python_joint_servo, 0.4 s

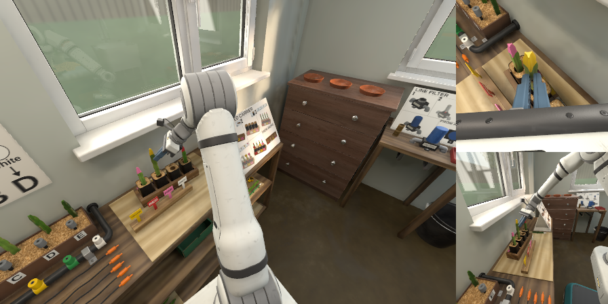R joints 17 31 100 -121 -58 60, 649 -6 213, 31 67 -67, 91 -42 0, 4. Torso joints 408. Camera -7 100 730, 63 -45 -63, -59 -81 0
arm.servo_j([0.292, 0.546, 1.748, -2.107, -1.020, 1.054])
arm.gripper.move(0.004)
torso.move(0.408)

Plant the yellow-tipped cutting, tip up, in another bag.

arm.servo_j([0.292, 0.560, 1.755, -2.096, -1.010, 1.032])
arm.gripper.move(0.000)
